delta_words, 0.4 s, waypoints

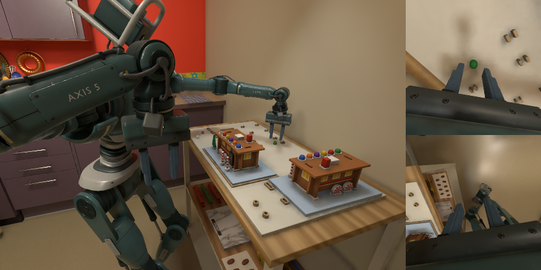R -83 223 339, 0 100 0, -91 0 -41, 40. L 358 393 928, 0 100 0, -86 0 51, 36. Base. Camera 446, 0 38 92, 100 0 0

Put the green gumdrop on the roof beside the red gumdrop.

R right 0 L down 17 near 2 tipaway 0 B500500500
